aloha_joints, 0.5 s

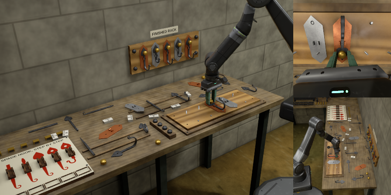R joints -38 52 91 0 37 42, 483 246 844, 0 0 -100, 7 100 0, 32. Torso joints 501. Base. Camera -402 1426 1572, 69 -58 -43, -66 -75 -5
[-0.660, 0.904, 1.595, 0.002, 0.638, 0.729, 0.29, 0.501, 0.000, 0.000, 0.000]

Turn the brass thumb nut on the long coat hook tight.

[-0.660, 0.904, 1.595, 0.002, 0.638, -0.326, 0.22, 0.501, 0.000, 0.000, 0.000]
